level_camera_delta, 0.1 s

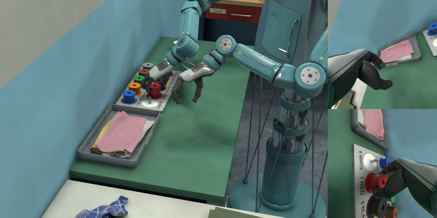R -19 872 1702, -18 91 37, -90 0 -44, 42, tips 15 17 124, 21 75 126, 4 74 125. L 92 770 1426, -12 99 -5, 93 13 33, 50, tips 15 -15 124, 21 -79 125, 4 -79 125. Base. Camera 917, 1 49 87, 100 -2 0

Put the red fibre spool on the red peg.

R500505500500500500485t501511499i500493499m500497499 L500500500500500500501t500500500m500500500
